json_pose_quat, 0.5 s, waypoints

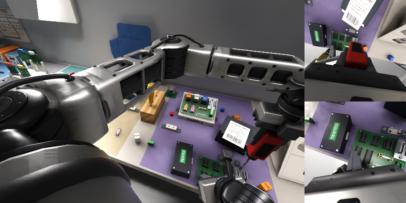R 352 90 851, 31 48 -82, 85 -53 1, 0. L 476 22 1008, 0 0 -100, 48 -88 0, 42. Base. Head 48 40. Camera 93 63 1345, 51 57 -64, 75 -67 0
{"right": {"position": [0.352, 0.090, 0.851], "rotation": [0.141, -0.835, -0.461, -0.264], "gripper": 0.000}, "left": {"position": [0.476, 0.022, 1.008], "rotation": [0.001, 0.969, 0.246, 0.001], "gripper": 0.042}, "base": [0.000, 0.000, 0.000], "head": [0.842, 0.698]}

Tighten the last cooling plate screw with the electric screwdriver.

{"right": {"position": [0.352, 0.090, 0.846], "rotation": [0.142, -0.837, -0.461, -0.257]}, "left": {"position": [0.476, 0.023, 0.987], "rotation": [0.002, 0.969, 0.246, -0.001], "gripper": 0.032}}
